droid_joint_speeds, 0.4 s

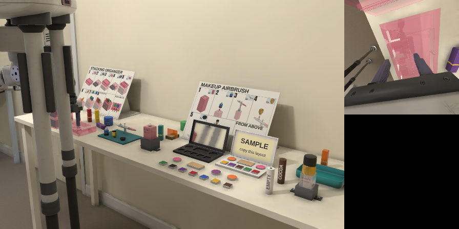R joints -55 78 103 132 108 88 57, 572 -82 839, 0 -1 -100, 70 -71 1, 60. Torso joints 684. Base. Camera -1147 -452 1364, 96 -8 -27, -8 -100 1

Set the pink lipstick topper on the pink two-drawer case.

[0.01, -0.06, 0.07, -0.04, 0.09, 0.00, 0.01, 0.45, 0.003, 0.000, 0.000, 0.000]
